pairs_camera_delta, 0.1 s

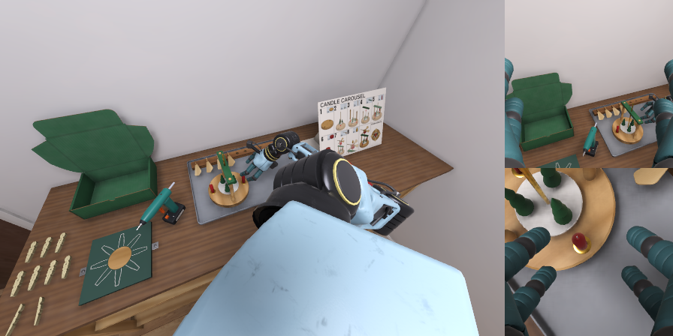R -14 8 712, -57 41 71, 30 -71 64, 58, tips 19 -37 131, 19 37 131, -19 37 131, -19 -37 131. L -327 26 -62, -2 -71 71, 100 -1 2, 112, tips 19 66 131, 19 -66 131, -19 -66 131, -19 66 131. Base. Head -63 49. Camera 655, 0 -65 -76

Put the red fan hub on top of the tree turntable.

R: position x=+19 y=-20 z=+8 rotation rx=-3.0 ry=+8.3 rz=+8.7 grip=+1 thumb thumb_x=+0 thumb_y=+0 thumb_z=+0 index index_x=+0 index_y=+1 index_z=+0 middle middle_x=+0 middle_y=+0 middle_z=+0 ring ring_x=+0 ring_y=+0 ring_z=+0 | base forward=+0 left=+0 turn_left=+0.0
